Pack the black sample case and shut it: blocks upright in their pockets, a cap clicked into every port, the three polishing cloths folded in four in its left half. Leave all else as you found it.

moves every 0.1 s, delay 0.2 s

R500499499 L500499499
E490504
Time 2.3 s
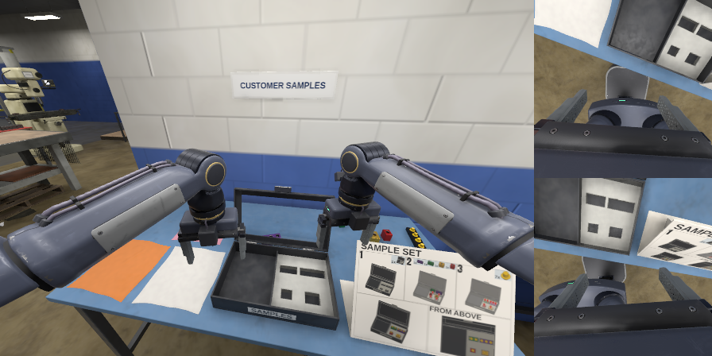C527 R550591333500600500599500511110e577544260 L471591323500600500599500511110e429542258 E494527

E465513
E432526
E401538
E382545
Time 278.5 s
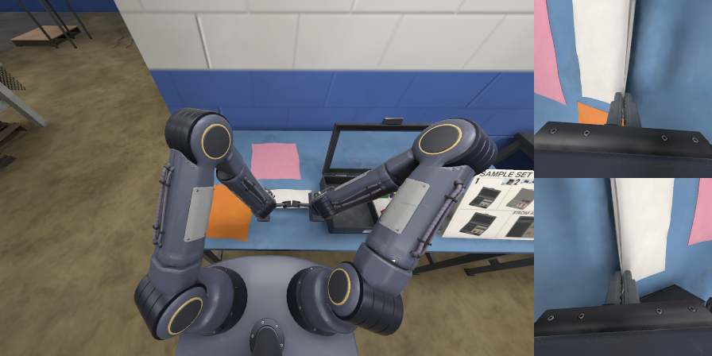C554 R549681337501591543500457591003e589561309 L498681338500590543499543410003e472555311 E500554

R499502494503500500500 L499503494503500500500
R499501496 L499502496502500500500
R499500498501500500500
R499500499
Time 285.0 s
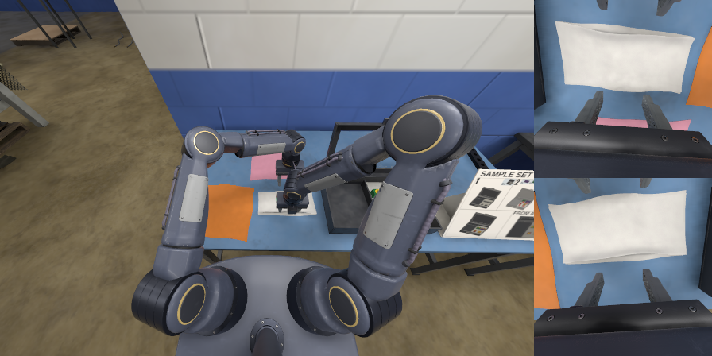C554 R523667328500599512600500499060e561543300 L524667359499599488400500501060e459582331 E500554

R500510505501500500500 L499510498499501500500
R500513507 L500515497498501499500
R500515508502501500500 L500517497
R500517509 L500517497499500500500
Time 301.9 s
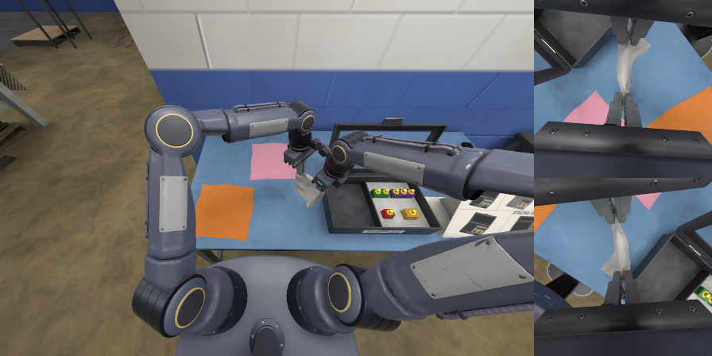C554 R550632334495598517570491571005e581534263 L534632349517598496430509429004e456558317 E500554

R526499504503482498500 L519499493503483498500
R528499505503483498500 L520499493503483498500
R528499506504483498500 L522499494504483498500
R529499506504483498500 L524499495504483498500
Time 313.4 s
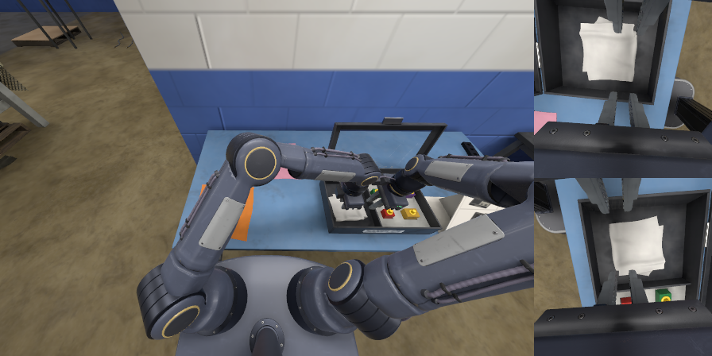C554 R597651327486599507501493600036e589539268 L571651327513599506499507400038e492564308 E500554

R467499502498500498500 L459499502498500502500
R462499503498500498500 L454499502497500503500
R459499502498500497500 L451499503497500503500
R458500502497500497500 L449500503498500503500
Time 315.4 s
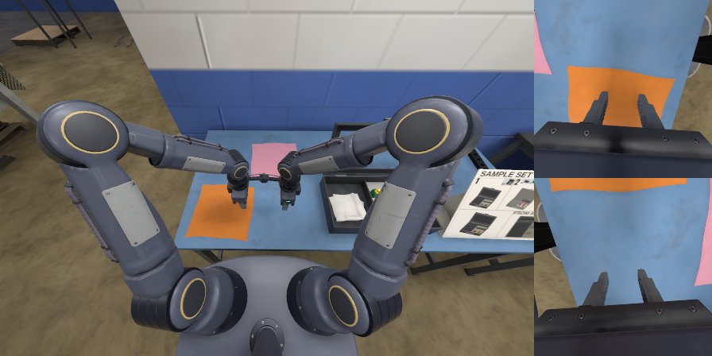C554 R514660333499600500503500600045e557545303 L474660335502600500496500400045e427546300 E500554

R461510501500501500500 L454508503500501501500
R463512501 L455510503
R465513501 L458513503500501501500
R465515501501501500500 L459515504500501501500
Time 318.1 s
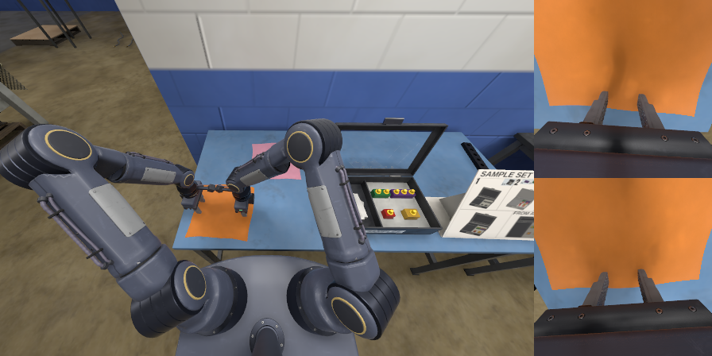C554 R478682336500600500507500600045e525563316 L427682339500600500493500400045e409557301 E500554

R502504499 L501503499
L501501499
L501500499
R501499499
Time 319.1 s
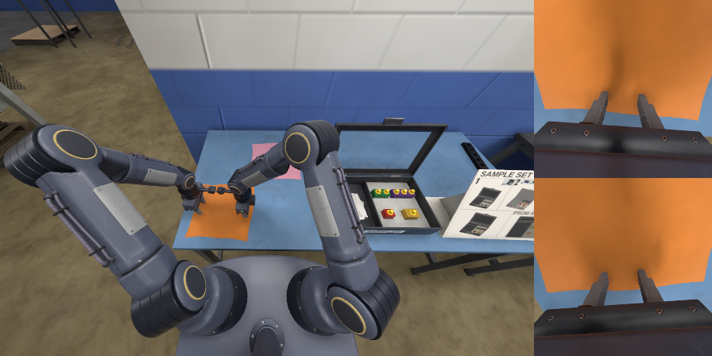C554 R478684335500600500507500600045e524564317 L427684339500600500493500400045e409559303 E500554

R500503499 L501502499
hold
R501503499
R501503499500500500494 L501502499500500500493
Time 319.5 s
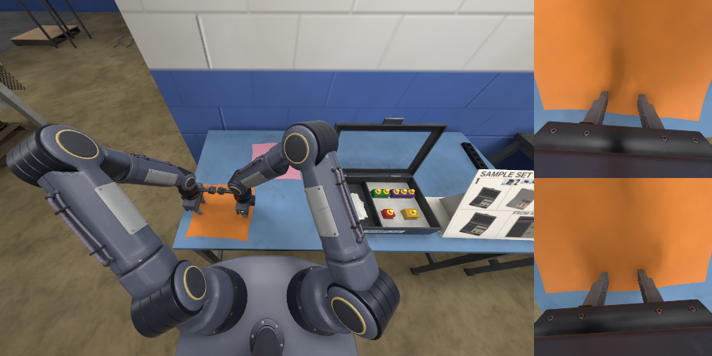C554 R478685336500600500507500600045e524565317 L427685339500600500493500400045e409559303 E500554

R501502499
hold
L501502499500500500504
hold
hold
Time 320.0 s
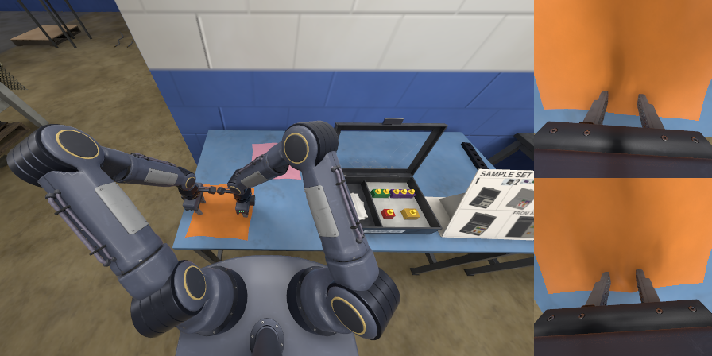C554 R478685336500600500507500600039e524565317 L427685340500600500493500400040e409559303 E500554

R501502499500500500495 L500502499500500500496
hold
L501501499500500500495
hold
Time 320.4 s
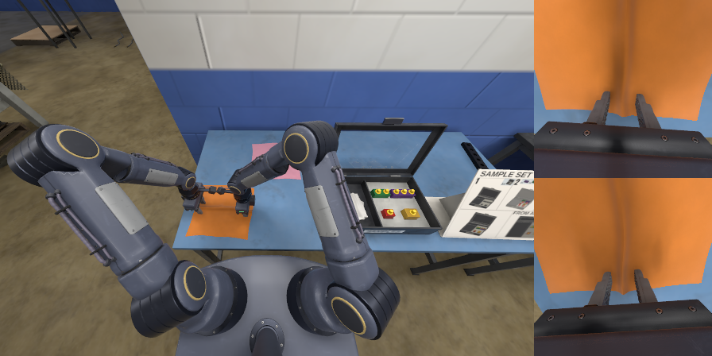C554 R478685336500600500507500600034e524565317 L427685340500600500493500400039e409559303 E500554

L500502499
hold
R501501499500500500494 L500502498500500500495
R501502499
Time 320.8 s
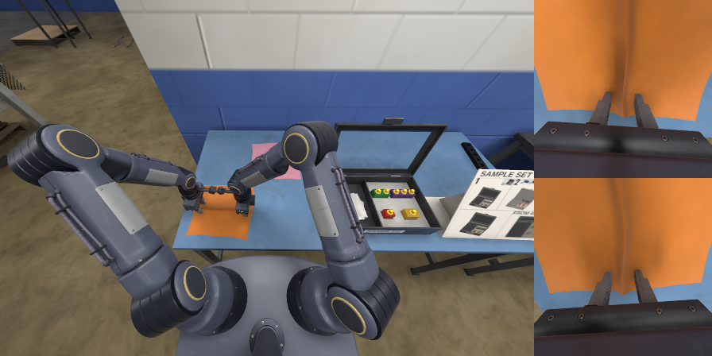C554 R478685336500600500507500600034e524565317 L427685340500600500493500400034e409559303 E500554

hold
hold
hold
hold
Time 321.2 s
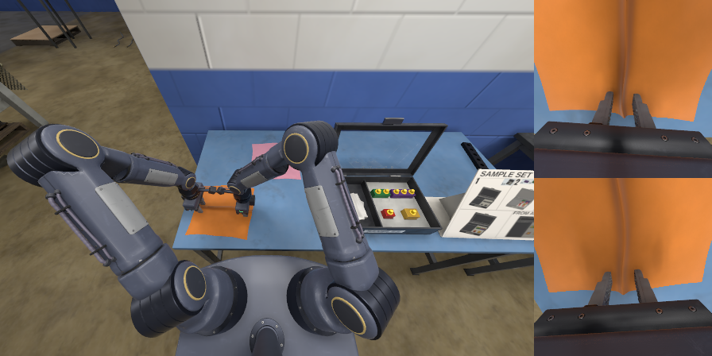C554 R478685336500600500507500600029e524565317 L427685340500600500492500400029e409559303 E500554

R501502499500500500495 L501502498500500500494
hold
hold
hold
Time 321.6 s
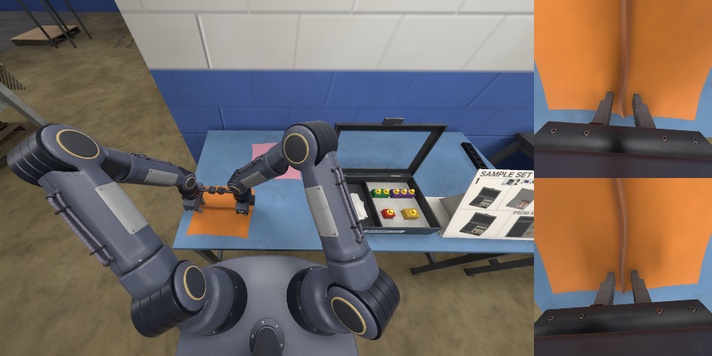C554 R478685336500600500507500600024e524565317 L427685340500600500492500400029e409559303 E500554

R501502498500500500495 L500502499500500499495
hold
R501502499500500500495 L500502499500499500495
hold
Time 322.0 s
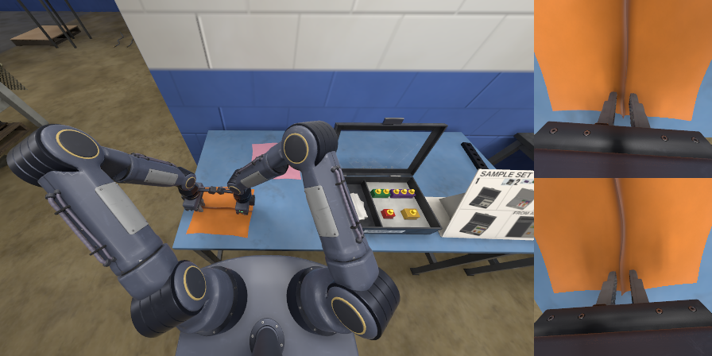C554 R478685336500600500507500600019e523565317 L427685340500600500492500400019e408559303 E500554

R501502499500500500495 L501501499500500500495
hold
R501503499500500500497 L500502498500500500497
R501502499
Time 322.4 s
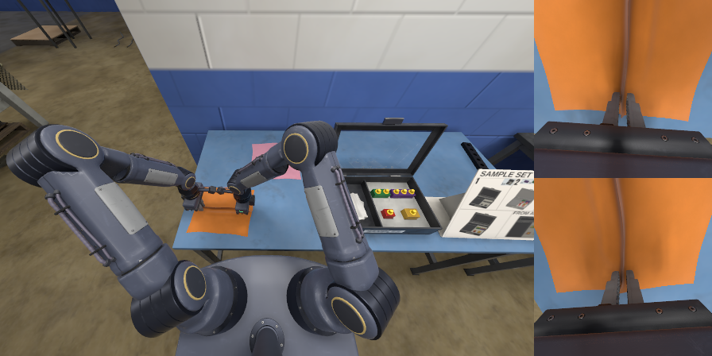C554 R478685336500600500507500600010e523565317 L427685340500600500493500400010e409559303 E500554

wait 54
R502501498 L501500499
R502500498 L501499498
R502498498 L501497498500500500495
R502495498 L500494498
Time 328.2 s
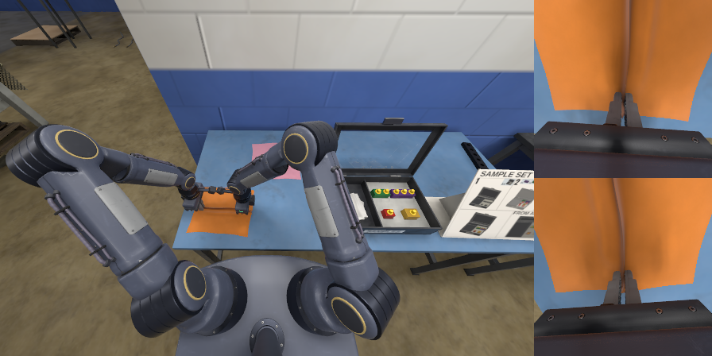C554 R478684336500600500507500600005e524565317 L427685339500600500493500400004e409559303 E500554

R501492499500500501495 L501492499
R501490499 L501490499
R501489499 L501489499
R501488499 L501487498
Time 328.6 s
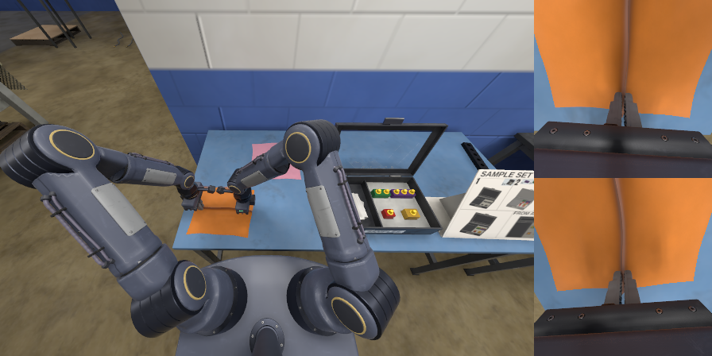C554 R478682335500600500507500600002e525563316 L427682339500600500493500400002e409557300 E500554

R501484499 L501485498
R501481499 L501482499
R501480499 L501480499
R501478499 L500478499
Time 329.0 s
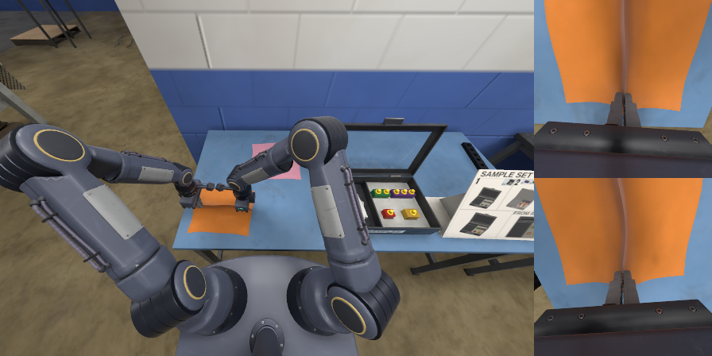C554 R479676335500600500507500600002e528559314 L427676339500600500493500400002e409553296 E500554

R501477499 L501477499
R501478499 L501477499
R501477499 L501477499
R501477499 L501477499
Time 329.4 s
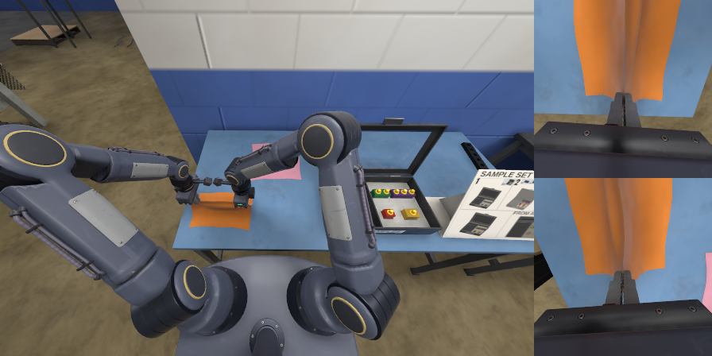C554 R479667335500600500507500600002e532554311 L427667339500600500493500400002e410548289 E500554

R503478500 L503478501
R507480502 L506480502
R512484505 L511483504
R516487507 L515486506
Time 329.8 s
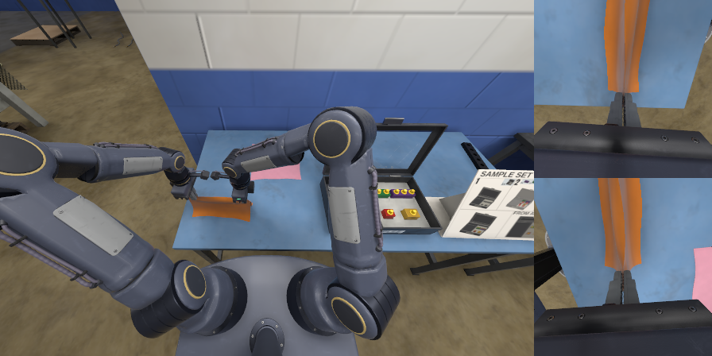C554 R480656336500600500507500600002e536550308 L428656340500600500493500400002e411545284 E500554

R521490510500499499500 L520490508
R525493511 L524493509500499500500
R528496512500499500500 L527495511
R529497512 L529496511500499500500
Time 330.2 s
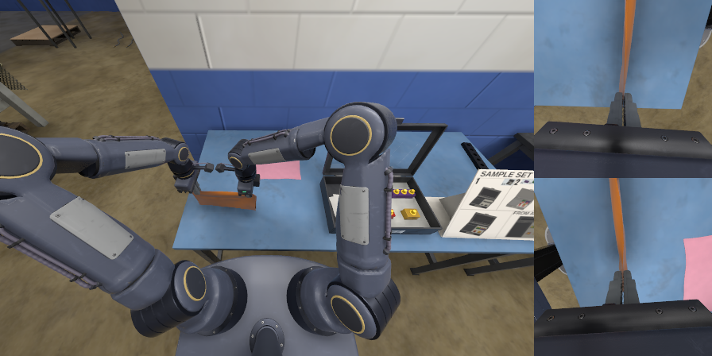C554 R487652340500600500506500600002e543548307 L435652343500600500493500400002e414544286 E500554

R530498512500499500500 L530497511
R531499512 L531498511500499500500
R531499513501499500500 L532499511
R532499513 L533500511500499500500
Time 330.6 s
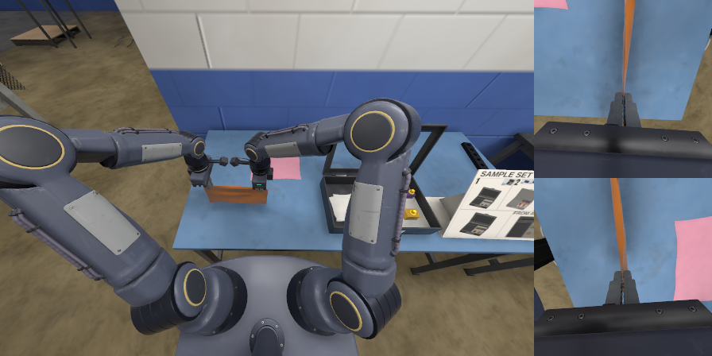C554 R499651345500600500505500600002e551547307 L447651348500600500495500400002e418546293 E500554

R533500513500499500500 L532500511
R532500512 L531500511500499500500
R531499513500499499500 L532499511
R531499513 L531499511501499500500
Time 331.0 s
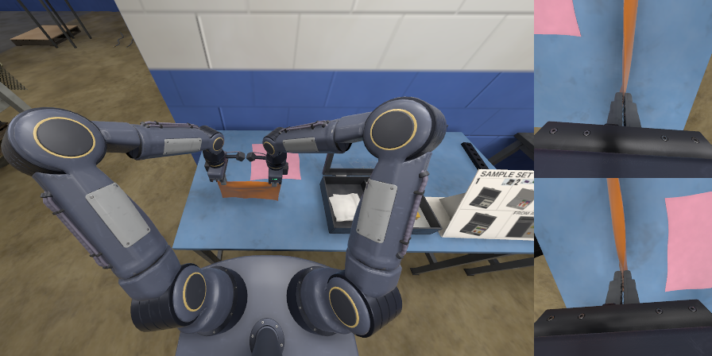C554 R512651351500600500504500600002e560547306 L461651353500600500496500400002e424549301 E500554

R531500513500499500500 L531499511
R532500513 L532499511500499500500
R531499512500499500500 L532500511500499500500
R530499512 L530500511
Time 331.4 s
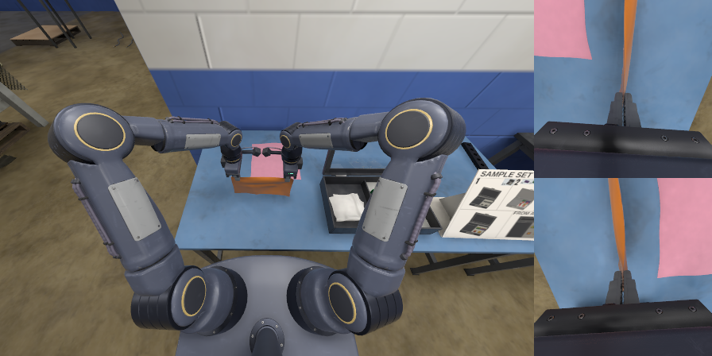C554 R526651357500600500503500600002e566548306 L474651358500600500497500400002e432552308 E500554

R528500511501499500500 L528501510501499500500
R526502510 L526502510
R524504509 L524503509
R522505509 L522504508
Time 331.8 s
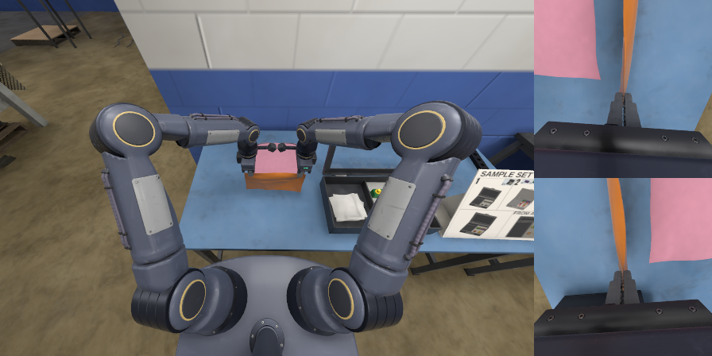C554 R538652362500600500501500600002e572550305 L487652363499600500499500400002e440556314 E500554

R518504507 L518504506
R514503505 L514504505500500499500
R510502503 L510503503
R506502502 L506501502
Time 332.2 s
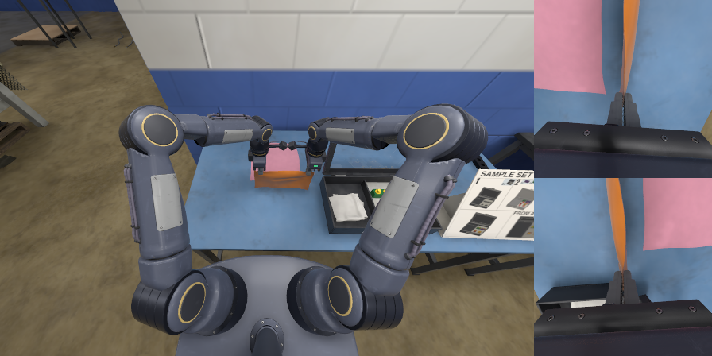C554 R548654366500600500501500600002e575552306 L497654367500600500499500400002e446559318 E500554

R503501500
L500500499
hold
hold
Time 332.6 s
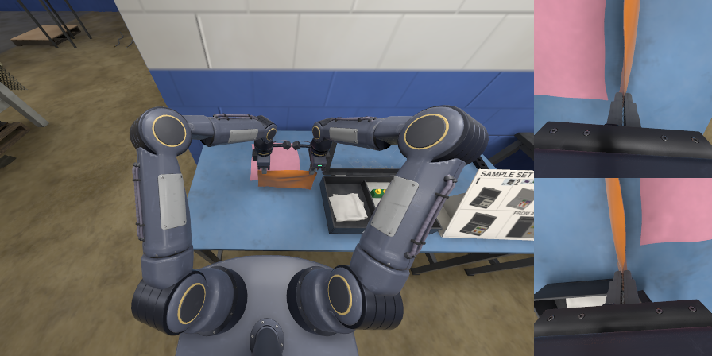C554 R550655367500600500501500600002e576552307 L499654368500600500499500400002e447560319 E500554

hold
hold
R499499499 L499499499
R498499499 L498499499
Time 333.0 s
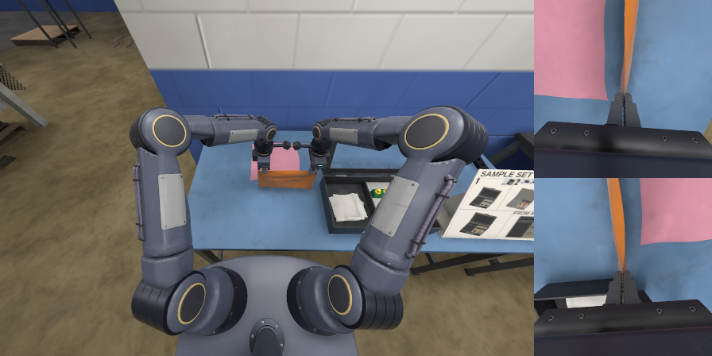C554 R550655367500600500501500600002e576552307 L498654368500600500499500400002e447560319 E500554

hold
hold
hold
hold
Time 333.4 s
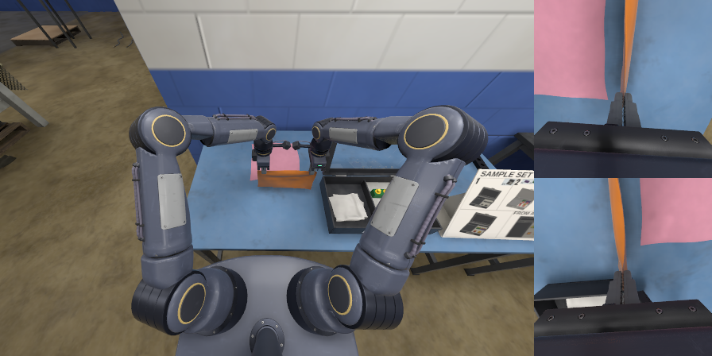C554 R549655367500600500501500600002e575552307 L498654368500600500499500400002e447560319 E500554

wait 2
Le497505504
Le493508506
L499500499e491509506
Le491509506
R499501498 L499501498
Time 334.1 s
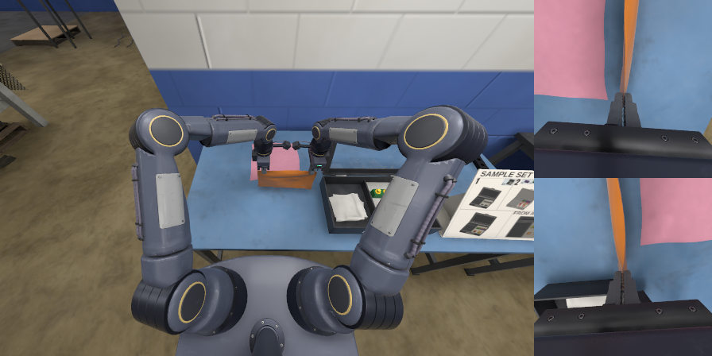C554 R549655367500600500501500600002e576552307 L498654368500600500499500400002e444562321 E500554

R499503497 L500503497
R500505495 L500505495501500500500
R500506494501499500500 L500507493502499500500
R500507492502500500500 L499507492502499500500
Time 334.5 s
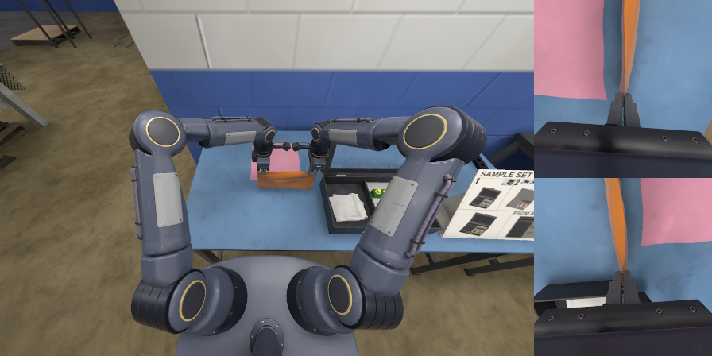C554 R549656366500600500501500600002e576552307 L498656367500600500499500400002e443564321 E500554

R500507490503500500500 L499507491502500500500
R499507489503500500500 L499507489502500500500
R499506489503500500500 L499507489503500500500
R499507490503500500500 L500507489503500500500
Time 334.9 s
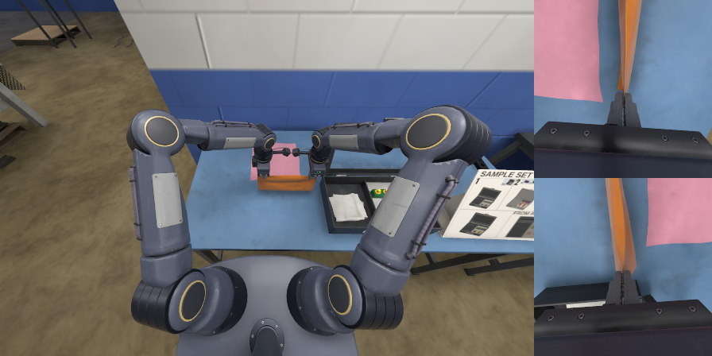C554 R549660363500600504501496600002e576551306 L498660363500600503499503400002e443562320 E500554

R500507490503500500500 L500507489503500500500
R500507490503500499500 L500507489503500500500
R500506489503500500500 L499506490504500500500
R500507489504500500500 L499506490504500500500
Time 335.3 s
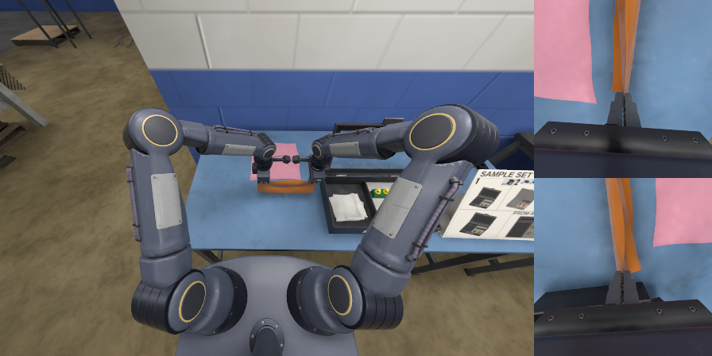C554 R549663359500600508501492600002e575550304 L498663359500600508499508400002e443560319 E500554

R500507489504500500500 L500507490504500500500
R499507490504500500500 L500507490504500500500
R499507490504500500500 L499507489504500500500
R499506490504500500500 L499507489504500500500
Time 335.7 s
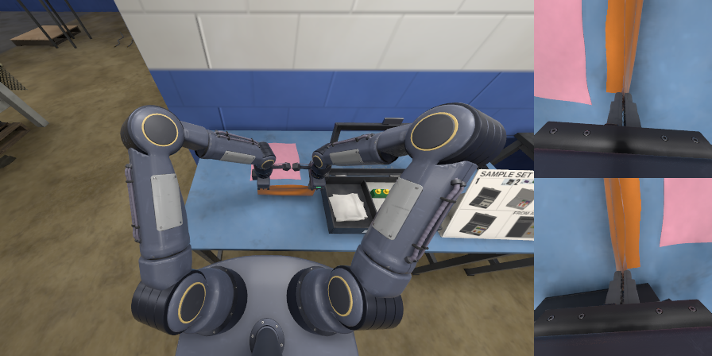C554 R549667354500599514501486599002e574548303 L498666355500599514499514401002e445558317 E500554

R500506489504500500500 L500507489504500500500
R500506490504500499500 L499506490504500500500
R500507490504500499500 L500506490504500500500
R500507490504500500500 L499507490504500500500e507498498
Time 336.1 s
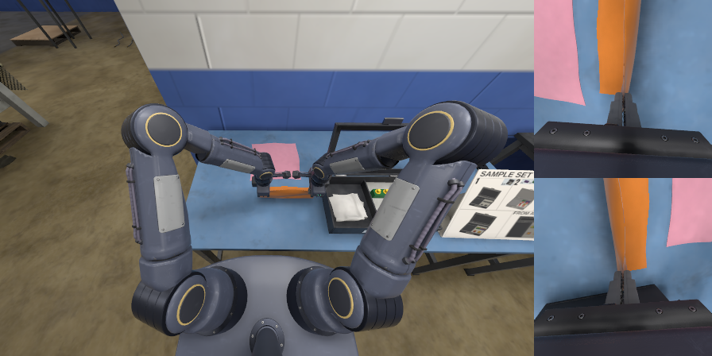C554 R549670350500598520501480598002e571546302 L498669351500598520499520402002e448556316 E500554

R500507489505500500500 L499507489504500500500
R499507489505500500500 L499507490505500500500
R499508489504500500500 L500506490505500500500
R499509488504500500500 L500507490504500500500
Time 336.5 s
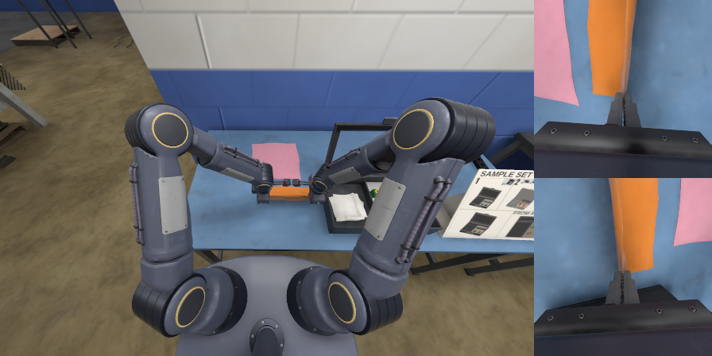C554 R549673346500597526501474597002e563545302 L498673347500597526499526403002e453554314 E500554

R499508489504500500500 L499507490504500500500
R498507488504500499500e425511502 L499507489505500500500
R500505490505500499500e427517500 L500506489505500500500
R501504491505500499500e440521500 L500507489505500500500
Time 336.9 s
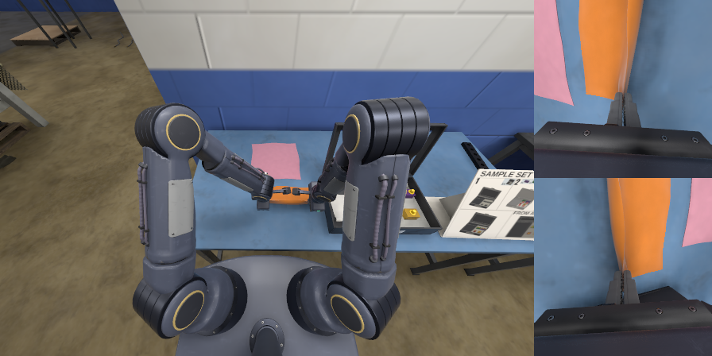C554 R549677342500595531501469595002e537546303 L498676343500595532499532405002e460553312 E500554

R501505491505500500500 L500507490505500500500
R500507491506500500500 L500507490505500500500
R500507491506500500500 L499507490505500500500e513505501
R500507490505500500500 L499507490505500500500e512506502
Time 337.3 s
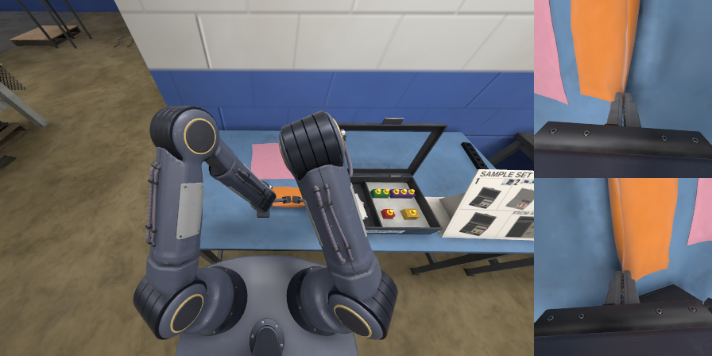C554 R549680338500592538501462592002e515556304 L498679339500592539499539408002e466554312 E500554

R501506490505500500500 L500506490504500500500e510507504
R500506491504500500500 L500506491504500500500e508508505
R500505493503500500500 L500504492504500500500e505508505
R500503494503500500500 L501503494e501507506
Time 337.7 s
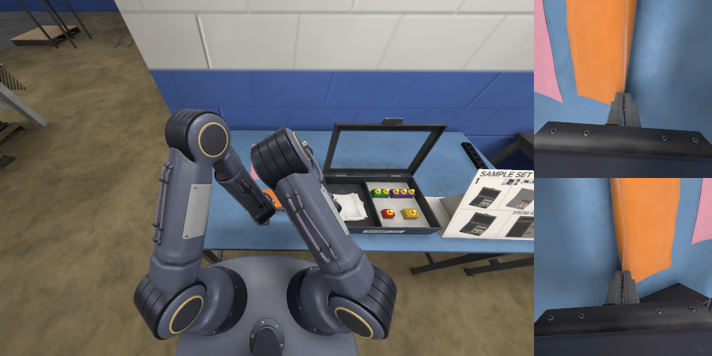C554 R549682334500589545501455589002e506565306 L498682335500590545499545410002e470557313 E500554

R500501496 L500501497501500500500e497505506
L500501498501500500500
hold
L500499499
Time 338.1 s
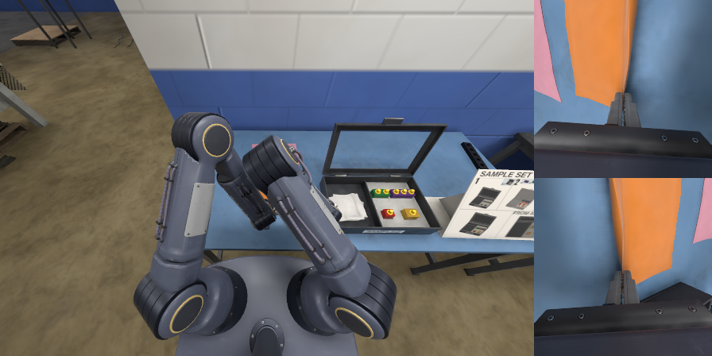C554 R549683333500588547501453588002e503568306 L498683333500588547499547412002e470559315 E500554

hold
R500499499500500500516 L500499499500500500516
L500499499
R500498499 L500497499
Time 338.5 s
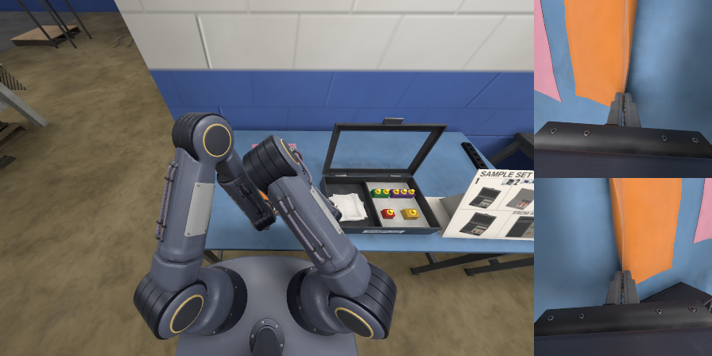C554 R549683333500588547501453588002e503568306 L498683333500588547499547412002e470559315 E500554

R500496499 L500496499
R500496499 L500497499
hold
R500499499
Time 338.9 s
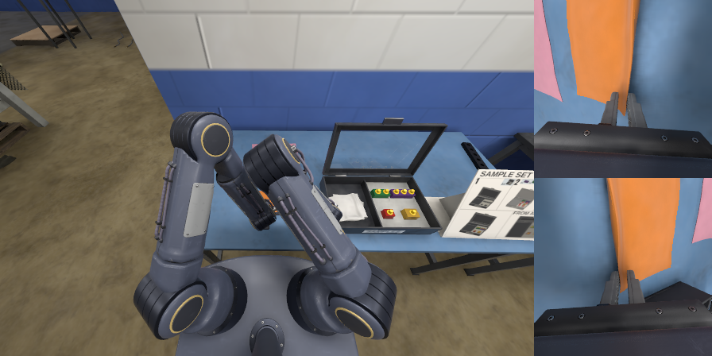C554 R549682333500588547501453588018e504567306 L498682333500588547499547412018e470558315 E500554

R500499497 L500498498
R500498495499500500500 L500498496499500500500
R500498493497500500500 L500498493497500500500
R500498491496500500500 L500498490496500500500
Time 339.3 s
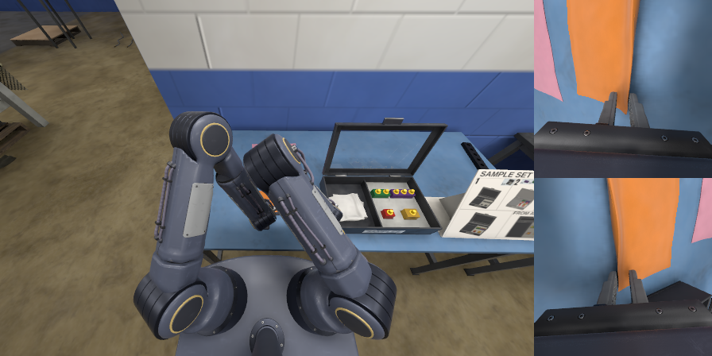C554 R549682332500589546501454589018e504566305 L498682333500589546499546411018e470557314 E500554

R500497488496500500500 L500497488496500500500
R500496487495500500500 L500496487495500500500
R499494489494500500500 L499494489494500500500
R499491491492500500500 L499490491492500500500
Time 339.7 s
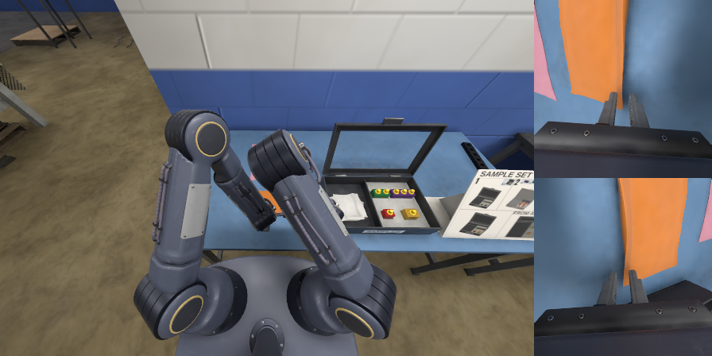C554 R549681328500591540501460591018e507561304 L498681328500591540499540409018e469555312 E500554

R499487494491500500500 L499485495491500500500
R500484497491500500527 L501483500492501500527
R500486499493501501500 L501485503493501500500
R500488501495502501500 L501488504495502500500
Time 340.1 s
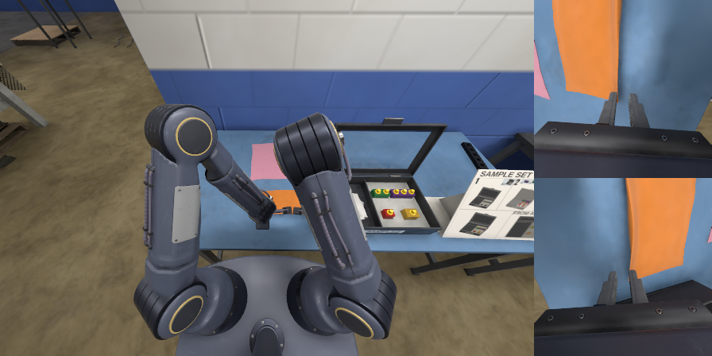C554 R549676325500596529501471596018e524546298 L498675326500596529499529404018e463549308 E500554

R498492500495503500500 L501490505496503500500
R499489502496503500500e581491492 L501490506496504500500
R500485503497507501500e572496488 L502489510495507501500
R498485499495511502500e549499488 L504488516494511501500
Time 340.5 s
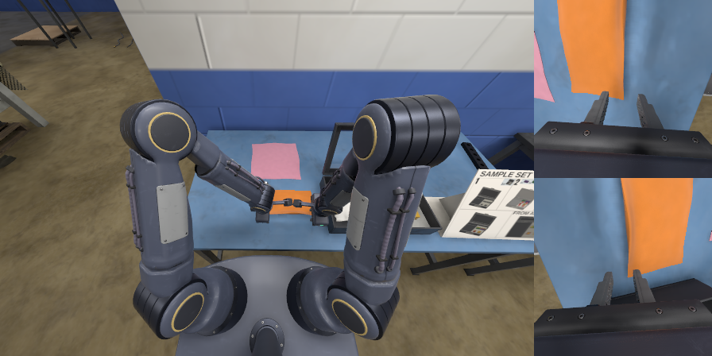C554 R548671327500598522505478597045e554538294 L498670329502597522495522403045e455548308 E500554

R495487498495513502500e527500491 L504487521494514499500
R492489497495515503500 L504489523495516499500
R492490497496516503500 L504490522496517499500
R494490496496517503500 L506490523495517500500
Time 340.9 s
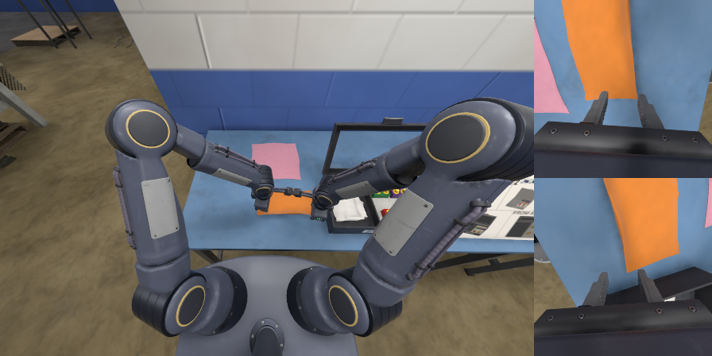C554 R547666326501599515524485596045e568538289 L500665337505599513476514404045e445552312 E500554

R493491497497517503500 L506491522496517500500
R492493498497517503500 L507493521496518500500
R491495498497517503500 L508494519497518500500
R490496499498517503500 L510496517497517500500
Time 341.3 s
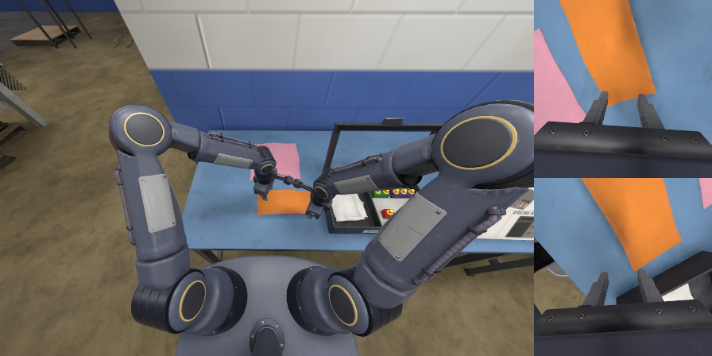C554 R544662325499599510548491587045e569537286 L503662347507600505452508412045e440559318 E500554

R489498500499517503500 L511498514497517500500
R488499500499517503500 L511499513498517501500
R487499500499517502500 L512499512498517501500
R488499500499517502500 L513499512498518501500
